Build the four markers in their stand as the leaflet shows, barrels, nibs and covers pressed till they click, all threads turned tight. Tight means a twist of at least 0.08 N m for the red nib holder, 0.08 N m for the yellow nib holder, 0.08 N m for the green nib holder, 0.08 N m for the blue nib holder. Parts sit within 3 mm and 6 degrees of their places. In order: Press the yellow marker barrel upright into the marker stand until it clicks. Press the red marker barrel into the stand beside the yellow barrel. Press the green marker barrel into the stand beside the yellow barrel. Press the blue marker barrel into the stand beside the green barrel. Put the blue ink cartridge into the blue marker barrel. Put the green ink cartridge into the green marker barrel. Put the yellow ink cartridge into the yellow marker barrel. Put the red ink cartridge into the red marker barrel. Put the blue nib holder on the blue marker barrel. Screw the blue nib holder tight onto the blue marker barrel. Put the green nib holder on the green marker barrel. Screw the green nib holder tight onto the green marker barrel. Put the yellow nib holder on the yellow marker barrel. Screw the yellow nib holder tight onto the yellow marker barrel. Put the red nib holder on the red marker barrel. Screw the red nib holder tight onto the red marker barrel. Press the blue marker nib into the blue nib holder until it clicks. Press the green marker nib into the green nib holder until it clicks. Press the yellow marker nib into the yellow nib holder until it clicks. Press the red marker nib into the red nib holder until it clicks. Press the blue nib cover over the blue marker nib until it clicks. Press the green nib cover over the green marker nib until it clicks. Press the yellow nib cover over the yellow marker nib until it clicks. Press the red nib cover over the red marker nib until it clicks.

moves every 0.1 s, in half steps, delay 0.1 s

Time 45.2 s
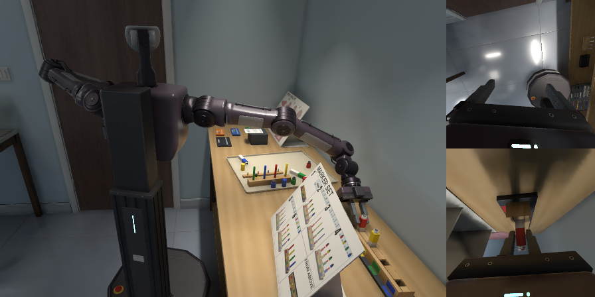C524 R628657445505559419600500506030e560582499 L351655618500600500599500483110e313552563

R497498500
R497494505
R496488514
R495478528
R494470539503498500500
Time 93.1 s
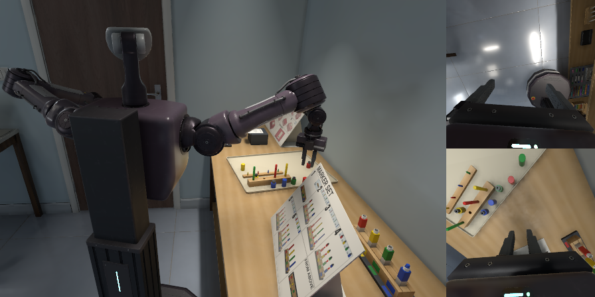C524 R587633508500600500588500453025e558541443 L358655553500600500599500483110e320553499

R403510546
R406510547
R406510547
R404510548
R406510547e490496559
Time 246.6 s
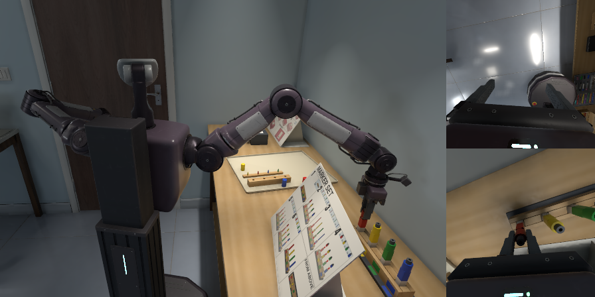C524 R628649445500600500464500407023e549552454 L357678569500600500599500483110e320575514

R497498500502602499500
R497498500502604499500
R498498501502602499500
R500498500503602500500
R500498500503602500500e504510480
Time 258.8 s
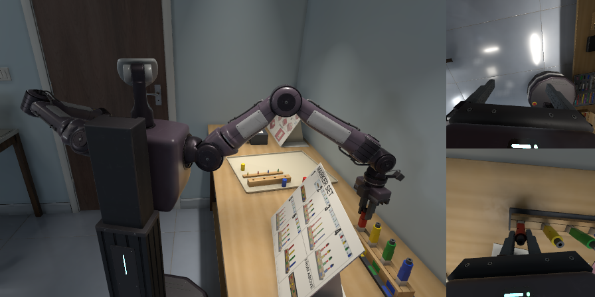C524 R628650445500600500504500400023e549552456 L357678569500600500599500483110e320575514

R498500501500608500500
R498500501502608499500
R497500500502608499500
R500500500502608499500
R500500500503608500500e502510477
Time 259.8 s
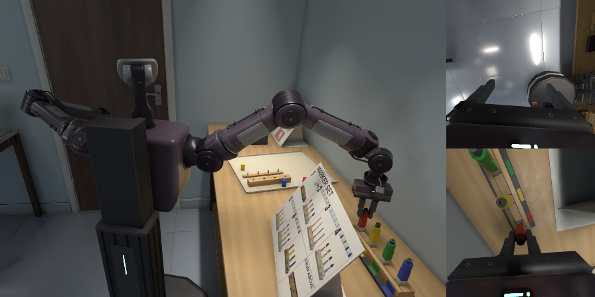C524 R628650445500600500406500535023e550555444 L357678569500600500599500483110e320575514

R500500500502608499500
R500500500502608499500
R500500500502608499500e510522484
R500500500503608500500
R500500500503608500511
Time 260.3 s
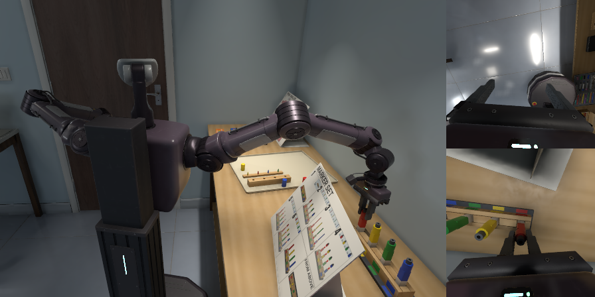C524 R628650445501600500483501599023e552561437 L357678569500600500599500483110e320575514

R500500500502608499500
R500500500502600499500
R499498498503562500500
R499498498
hold
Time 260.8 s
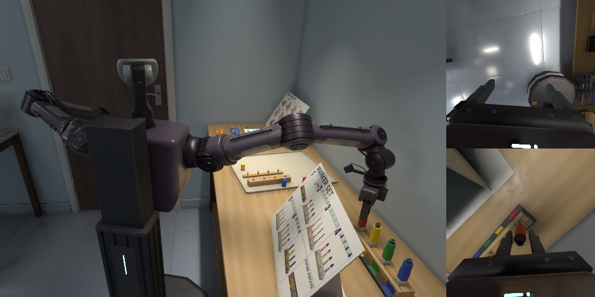C524 R628650445500600500566500576034e554568433 L357678569500600500599500483110e320575514

R499498498500500500500
hold
hold
R499500498499454498500
R497498497500408497500e491472511
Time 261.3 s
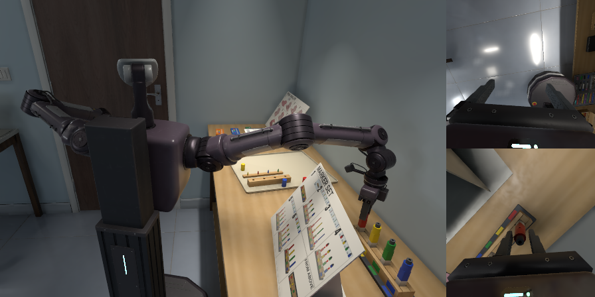C524 R628650445500600500567500575034e554568434 L357678569500600500599500483110e320575514

R496496498500392500500
R496496498500392500500
R499498498500392500500
R499498498500390500500
R499498498500392500500e491474523
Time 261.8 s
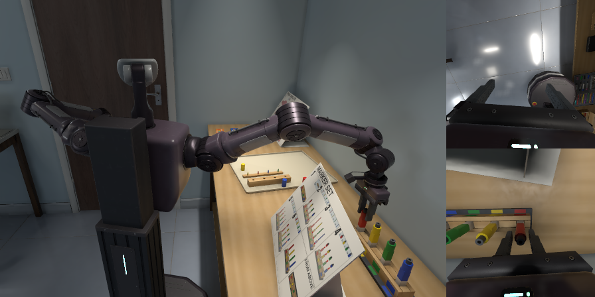C524 R628650445500600500476500597034e552561438 L357678569500600500599500483110e320575514

R497498500500392500500
R497498497502392499500
R499498498502392499500
R499498498500392500500
R499498498500392500500
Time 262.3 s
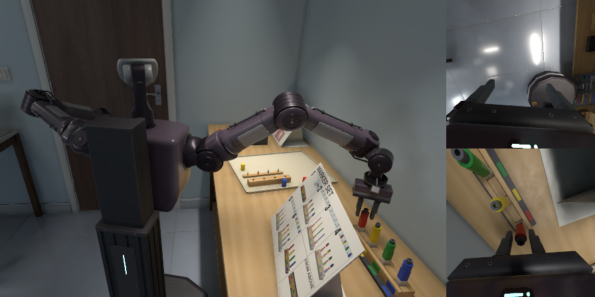C524 R628650445500600501402500518034e550555445 L357678569500600500599500483110e320575514

R497498500502392499500
R497498497500392497500
R497498497499392498500e497490534
R499498498500392500500
R497498500500394500500
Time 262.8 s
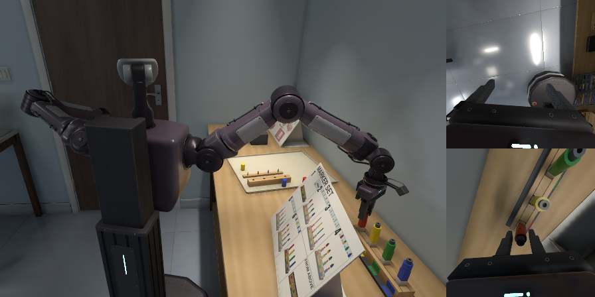C524 R628650445500600500434500425034e549552452 L357678569500600500599500483110e320575514

R499498498502392499500
R499498498502392499500
R499498498500392500500
R499498498500392500500
R499498498500392500500
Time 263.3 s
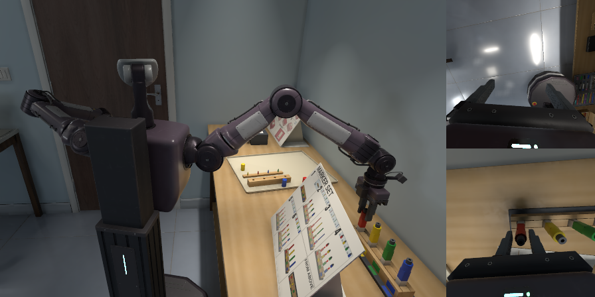C524 R628650445500600500522500402034e550552458 L357678569500600500599500483110e320575514

R499498498500394500500
R497498497500394500480
R499498498502392499500
R499498498500400500500
R497498497500438500500e511516516
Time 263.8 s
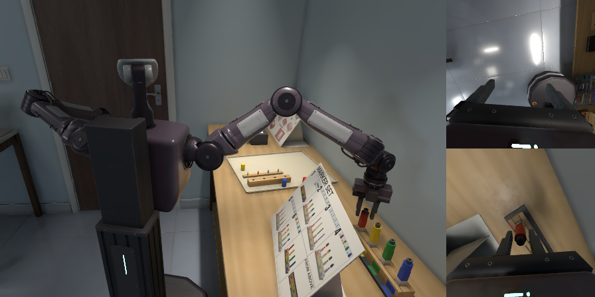C524 R628650445501600500598499478028e553556466 L357678569500600500599500483110e320575514

R499498498501486502500
R499498498500546500500
R499498498500594500500
R497498500500614500500
R497498500502616499500
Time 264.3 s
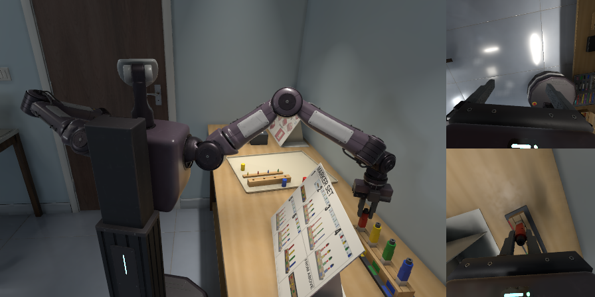C524 R628650445500600500592500461023e552556464 L357678569500600500599500483110e320575514

R497498500502616499500
R497498500502616499500
R497498500500614500500
R497498500503614500500
R497498500503616500500
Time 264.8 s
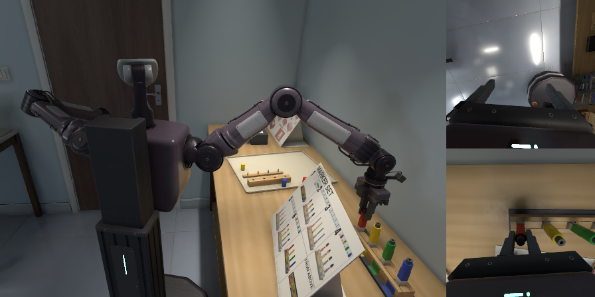C524 R628650445500600499495499400023e549552455 L357678569500600500599500483110e320575514

R498498501502616499500
R498498501500614500500
R498498501503614500500
R500498500503616500500
R500498500502614499500e505510478
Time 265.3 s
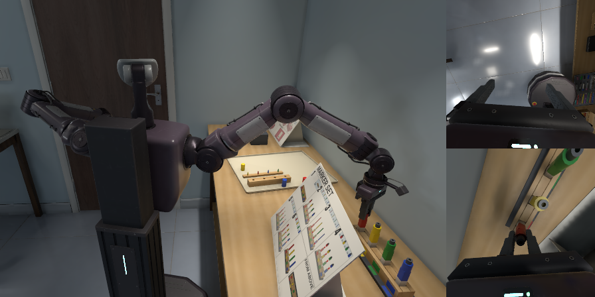C524 R628650445500600500408500460023e549554447 L357678569500600500599500483110e320575514

R500498500502616499500
R500498500502616499500
R500498500502614499500
R500500500502614499500
R500500500502616499500
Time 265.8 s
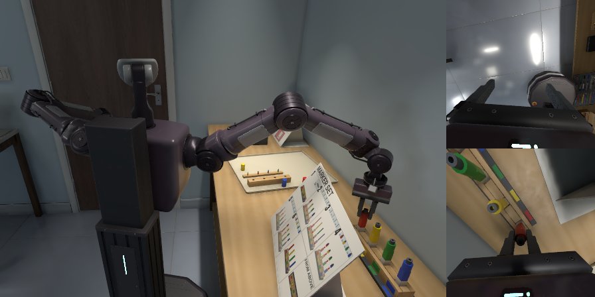C524 R628650445500600500416500555023e550557442 L357678569500600500599500483110e320575514

R500498500502614499500e511524482
R500498500500600500500
R500498500502588499500
R500498500502584499500
R499498498503578500500
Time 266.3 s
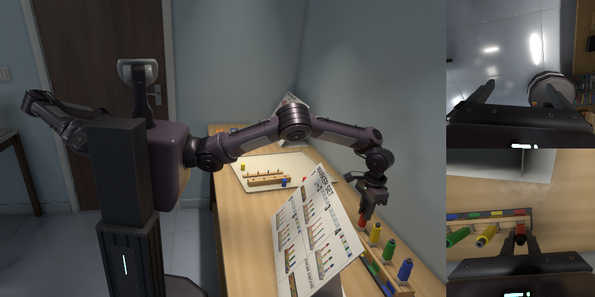C524 R628650445501600499500501600024e552563436 L357678569500600500599500483110e320575514

R497500500503550500500
hold
hold
hold
R497498500500500500511
hold
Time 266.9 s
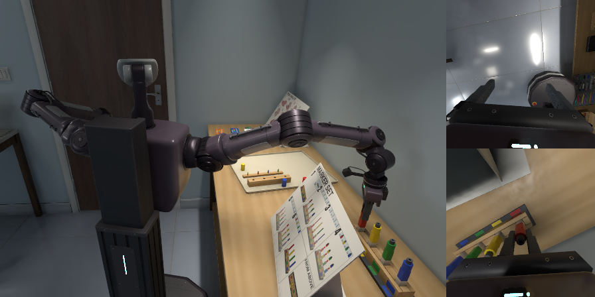C524 R628650445501600500537500593023e553566434 L357678569500600500599500483110e320575514

hold
hold
hold
hold
hold
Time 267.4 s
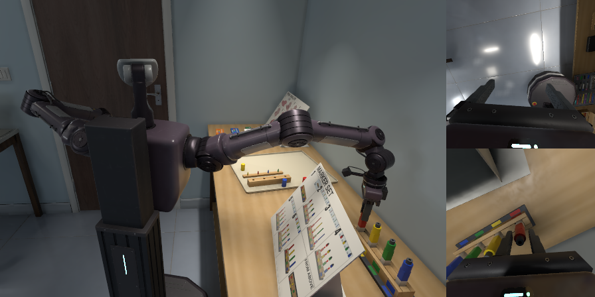C524 R628650445501600500537500593034e553566434 L357678569500600500599500483110e320575514

hold
R499490498
R499478498
R499462498
R497450500
R495446512
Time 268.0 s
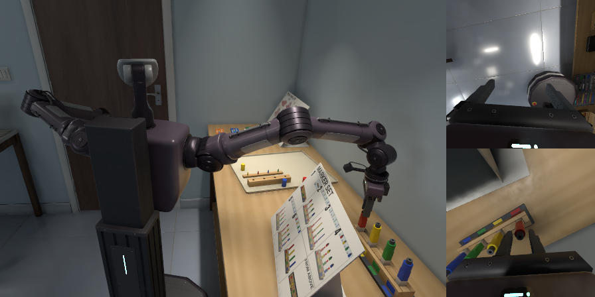C524 R628643445501600500537500593034e552563436 L357678569500600500599500483110e320575514

R491450529500500500486e492472528
R487464553
R484480574e497482527
R483496588e499486527
R480508596e504494526
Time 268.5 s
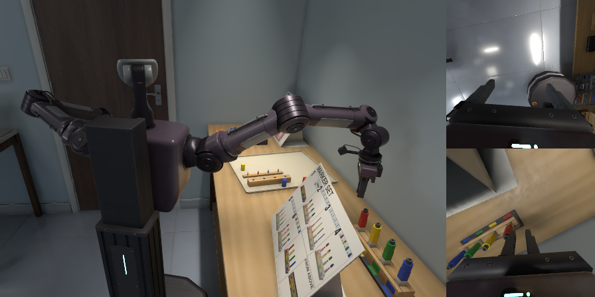C524 R625636462501600499537500593020e551557443 L357678569500600500599500483110e320575514

R474514599501492502500e507500523
R470514597501484502500e507502523
R463514595502478499500e504500520
R456514593502470499500
R450512590500462500500
